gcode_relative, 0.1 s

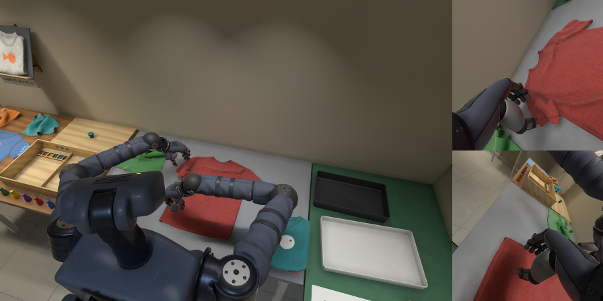R 382 108 81, 0 0 -100, 20 98 0, 42, tips 15 19 124, 21 75 125, 4 75 126, -13 76 122, -28 78 109. L 622 186 72, 0 1 -100, -81 59 0, 42, tips 15 -18 124, 21 -76 126, 4 -76 126, -13 -76 122, -28 -78 110. Base. Camera -121 -270 1020, 66 20 -72, 27 -96 -2

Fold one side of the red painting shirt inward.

T1 G91 G1 X-4.5 Y7.2 Z-4.1 A0.0 B-0.2 C1.6 S41.9
T2 G91 G1 X-3.2 Y0.5 Z-2.7 A0.0 B0.1 C-0.6 S42.2
